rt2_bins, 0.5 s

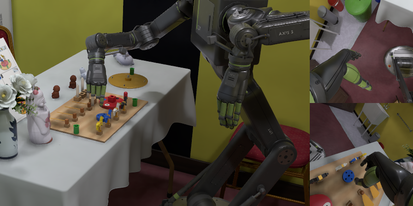R 447 -102 834, 0 1 -100, 10 99 1, 29, tips 15 17 124, 15 77 125, 6 44 74, -10 40 66, -22 39 60. L 142 431 1029, -47 -32 -83, -68 -47 56, 96, tips 15 12 123, 21 -106 124, 4 -106 125, -13 -107 122, -28 -104 102. Base. Camera 726 1685 1635, -24 -88 -41, -97 24 6

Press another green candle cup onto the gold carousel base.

0 189 188 119 127 128 129 178 128 128 128 128 128 128 128 128 128 128 128 128 128 128 128 128 129 128 128 128 128 0 128 128 128 128 128 128 128 128 128 128 128 128 128 128 128 128 128 128
